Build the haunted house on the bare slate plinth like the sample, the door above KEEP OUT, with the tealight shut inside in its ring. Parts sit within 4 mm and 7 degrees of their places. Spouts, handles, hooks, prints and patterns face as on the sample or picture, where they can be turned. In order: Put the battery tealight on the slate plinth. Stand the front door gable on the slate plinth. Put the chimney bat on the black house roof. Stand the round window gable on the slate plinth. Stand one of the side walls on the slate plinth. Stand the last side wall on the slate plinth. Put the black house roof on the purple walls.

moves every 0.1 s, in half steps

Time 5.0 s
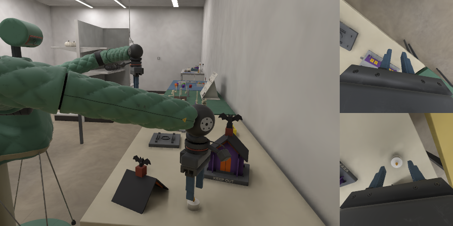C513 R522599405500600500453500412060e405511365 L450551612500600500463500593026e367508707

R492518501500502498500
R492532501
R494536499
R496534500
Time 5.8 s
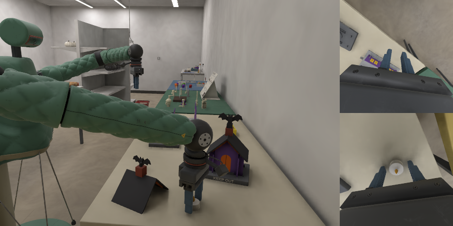C513 R521609405500600500452500412060e406516364 L450551612500600500463500593026e367508707

hold
R496496500500500500471
hold
hold
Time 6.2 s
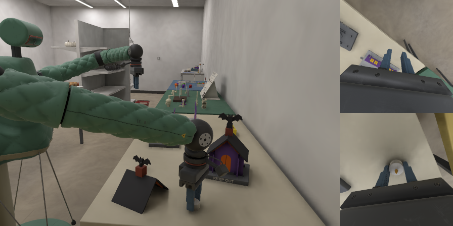C513 R521609405500600500452500412036e406516364 L450551612500600500463500593026e367508707

hold
R496494502500500500493
hold
R494492499 L502498500
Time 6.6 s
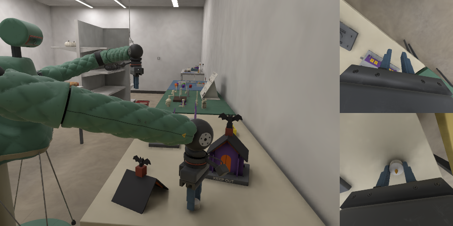C513 R521609405500600500452500412035e406516364 L450551613500600500463500593026e367508707

R494474501e509492507 L520502498500492500500
R493452507 L545506495500484500500
R490434535 L575512492500474500500
R485428565 L600518490500464500500e573502451
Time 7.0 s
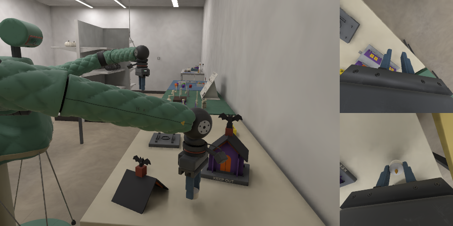C513 R520600410500600500452500412035e405512365 L462554611499600500451499587026e373509703

R481440588 L610520489500460498500e576500446
R479452602 L612520490500460498500e579502440
R477470606 L610518487500462498500e577506438
R474474610 L612520486500460498500
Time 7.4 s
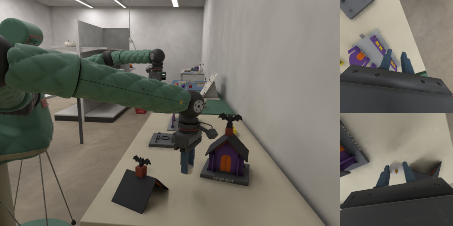C513 R517592430500600500452500412035e409505369 L485558608499600500428499570026e387508692

R474482610 L612518488500460498500
R476484612e551448554 L612518490500460498500
R476488612 L612520490500460498500
R476490612 L610522489500460498500
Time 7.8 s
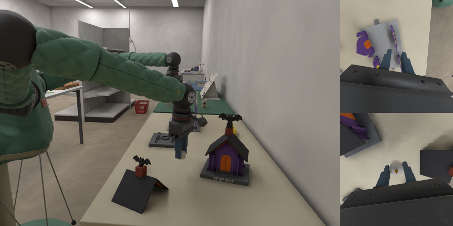C513 R513589453500600499452500412035e416495377 L509563606499600500412499547026e401510679

R476494610 L610520487500462498500
R478496610 L608520487500462498500
R476496614 L610524485500460498500e576528389
R476496612 L606528489500462496500
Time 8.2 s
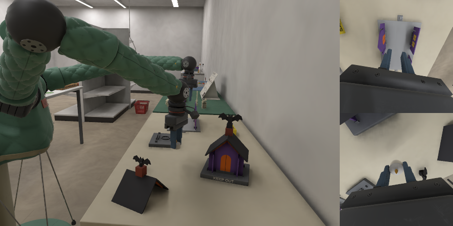C513 R509589475500600500452500412035e425485389 L531568603499600499402499521026e415514661

R476498614 L585526491500468496500
R478498614 L559526494500476498500
R478500610 L526514501500486498500
R476500610 L506502501
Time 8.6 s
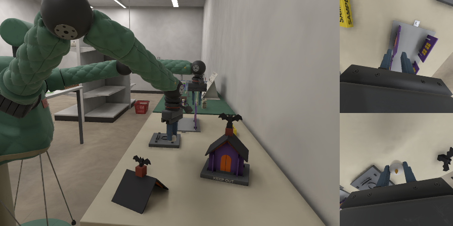C513 R505590498500600500452500412035e435477406 L542573602500600499400500506026e423519648

R476500610500502500500
R478502610e561500587
R478506612e567526573
R479510608e568548559
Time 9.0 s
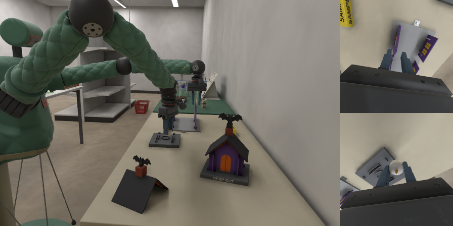C513 R500591521500600499452499412035e445474422 L542573602500600499400500507026e423518648

R481512609e563536573
R481516603e555520584
R481522586e551526572
R486524557e546546541
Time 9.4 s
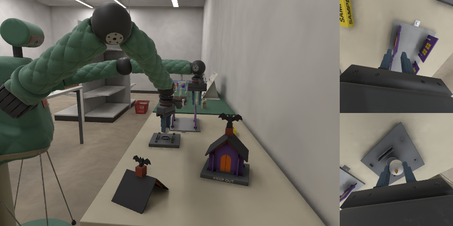C513 R497596540500600499452499412035e455478435 L542573602500600499400500507026e423518648

R491518525e532544517
hold
hold
hold
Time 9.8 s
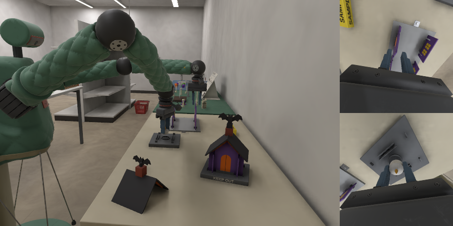C513 R497597541500600500452500412035e457482436 L542573602500600500400500507026e423518648

hold
hold
R498496502 L498498502
R498494502 L498498502
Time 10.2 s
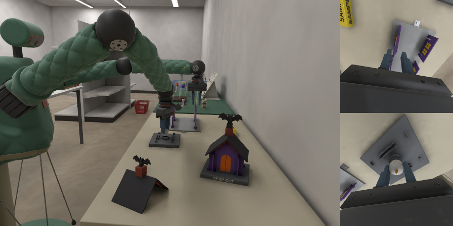C513 R497597542500600500452500412035e457482436 L542573602500600500400500507026e422518648

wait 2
R496496502
hold
R498502502502500500500 L496504502
R502512502504502500500 L496520500502502500500
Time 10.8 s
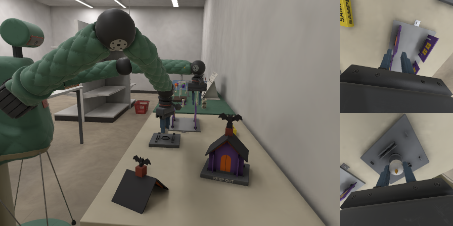C513 R497597542500600500452500412035e457482436 L542573602500600500400500507026e423519648

R502522500504502502500 L496540500
R502524500 L496554500
R500522502 L496556502
R498516502 L496544502
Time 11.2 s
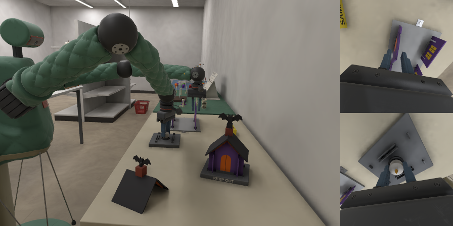C513 R498602542498600502451501413035e459485437 L542582602500600501400500508026e423524649

R496512502 L496526502
hold
hold
hold
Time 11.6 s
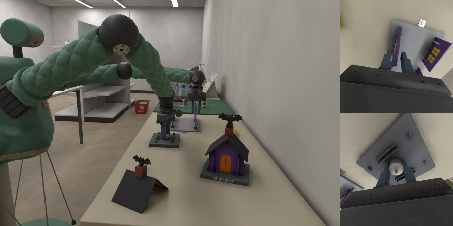C513 R498604542499600502451501413035e460486437 L542587602500600500400500508026e423525649

L498498502
R496498502500500500515 L498498502500500500474
hold
hold
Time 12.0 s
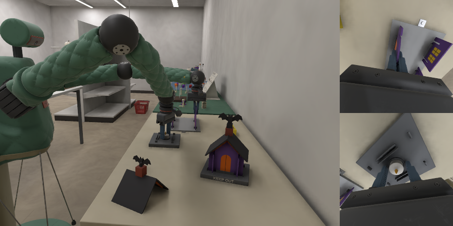C513 R497604542499600502451501413050e460485437 L542588602500600501400500508003e423526649

R498496500
R498482500 L496484500
R498462500 L494462499
R493440489 L483436488
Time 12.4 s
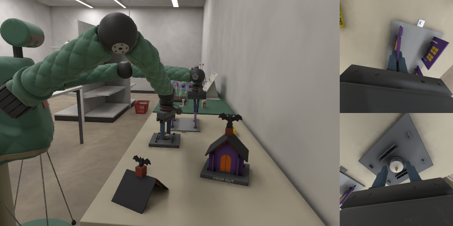C513 R498600542499600502451501413050e459484436 L542583602500600501400500508003e423524649

R487428466 L465422470
R479434435 L447422446
R471462409500502500500e465514414 L433442431e492470497
R471484392e460528401 L426464420
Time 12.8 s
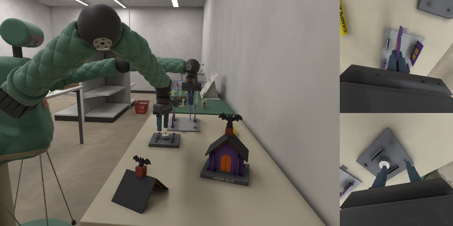C513 R493590527499600502450502413050e450482422 L531570590500600501400500508003e420515652

R470496388498502500500e458534403 L422480417
R469498392e454536407 L422490419
R467500392496502500500e448544402 L420496419
R469498394 L420500419
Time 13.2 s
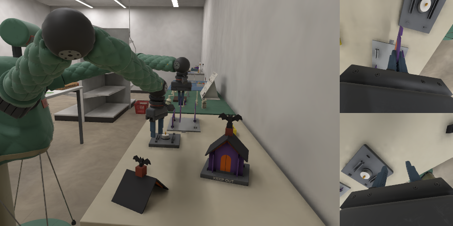C513 R487590505500600502449501414050e438489399 L516569573500600501400500508003e417510654

R469498390498502500500 L420502415
R468498388 L420504415
R468500388498502500500 L420508415
R471502396e431606410 L428512424e512502477
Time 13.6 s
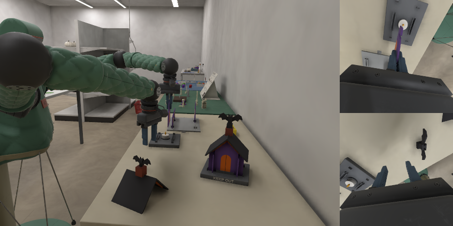C513 R481591482500600501449501414050e422505377 L500570556500600501400500508003e417508653

R475504411498502500500e440614425 L438516437e513504475
R478506421e444624438 L445518446e515508475
R481510432496502500500 L453524453e514514477
R482516442 L462528462e516518478
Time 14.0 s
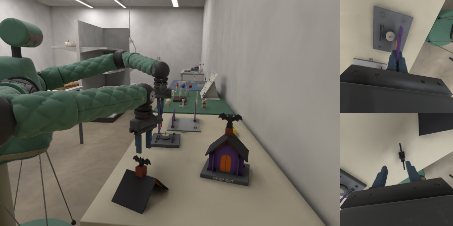C513 R478592468500600501448501415050e409533362 L490574546500600501400500508003e419507650

R486516462 L476526477e514520483
R492508483 Le509514489
L496500502
hold
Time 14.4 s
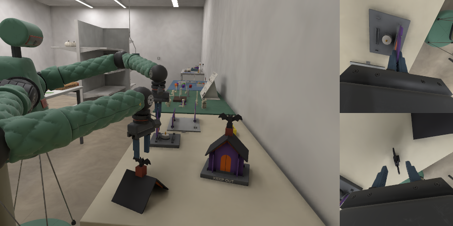C513 R476595463500600500448500415050e405547360 L487578543500600500400500508003e419509649

hold
hold
R498496498
L498494498
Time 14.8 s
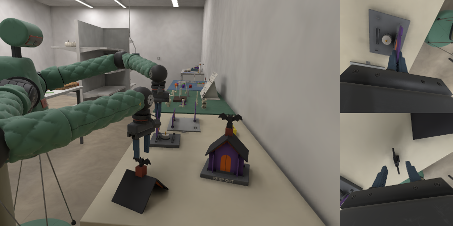C513 R476595463500600500447500415050e405547360 L487578542500600501400500508003e420509649

hold
hold
hold
R496512500 L498506502
R494530499 L498516504498500498500
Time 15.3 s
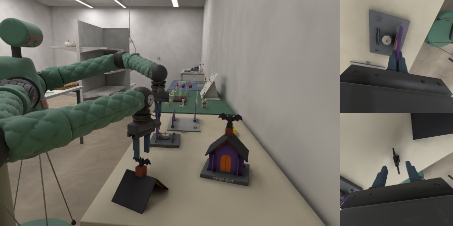C513 R476595463500600500447500415050e405547360 L488578542500600501400500508003e420509649

R494550499 L498524502
R496556500 L498522502
R496550500 L496520500
R496536500 L496518502
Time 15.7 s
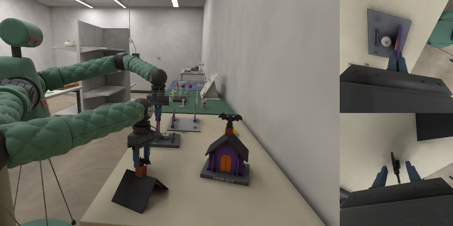C513 R476606463500600500447500415050e404549359 L488583542501600500400501508003e420512649

R496518500 L498512502
R496504500
hold
hold
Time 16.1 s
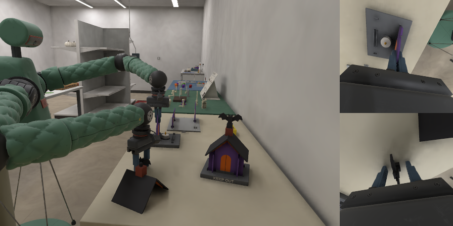C513 R476610463500600500447500415050e404549359 L488585542501600500400501508003e421512649

R498496500500500498463 L498500502500500500510
L498498502500500500506
R496496500
hold
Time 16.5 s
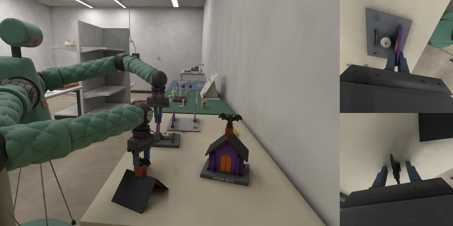C513 R476610463501600500447500415050e404550359 L488585543500600500400500508008e421513649

hold
hold
hold
hold
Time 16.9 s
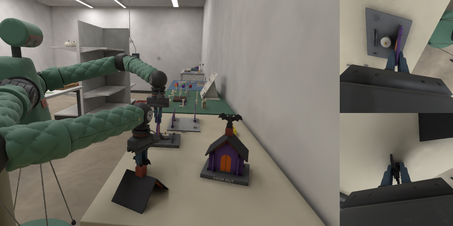C513 R476609463501600500447500415020e404550359 L488585543500600500400500508008e421513649

hold
hold
R496492496500496500490 L496486500
R497486488500488500500 L496466500
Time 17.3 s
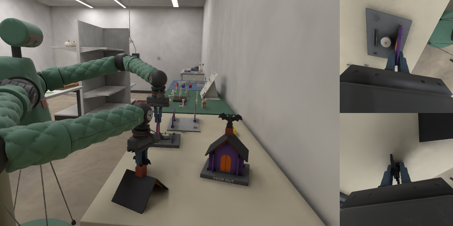C513 R476609463501600500449500414019e404551359 L488584542500600500400500508008e420512649

R498478478500478500500 L498436502
R499470470500468500500 L498408502
R500464464500462500500 L504398515
R502462464498460500500 L518410536e488468503
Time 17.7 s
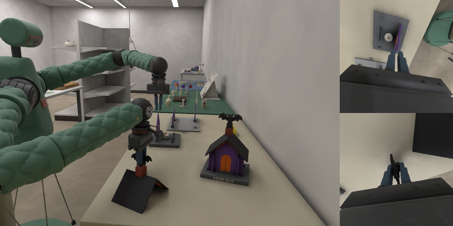C513 R477603456501600501470501405019e399565359 L489567544501600500400501508008e418505650

R502462464498458500500 L533434564
R502462466498458500500 L546462583
R502464464500460500500 L552488594
R502464464500460500500e490510499 L554500594
